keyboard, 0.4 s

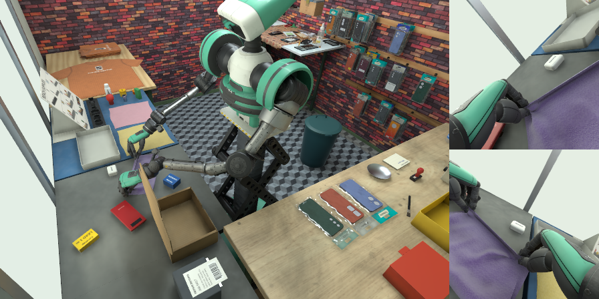R -424 848 975, -13 94 -31, -87 -26 -43, 0, tips 14 42 125, 22 49 125, 5 51 126, -13 47 122, -27 49 109. L -401 852 758, -27 96 1, 96 27 9, 0, tips 13 -41 125, 21 -50 125, 4 -49 125, -12 -47 122, -28 -49 109. Base. Camera 869, 1 63 77, 100 -2 0

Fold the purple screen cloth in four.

R> a3 f5 s3 j1 z7 thumb -4 -40 11 index 3 29 8 middle -1 24 4 ring -1 17 1 little -1 18 0 L> a3 f5 s1 z7 thumb -4 38 12 index 1 -29 8 middle 0 -21 4 ring 0 -17 0 little -1 -16 1
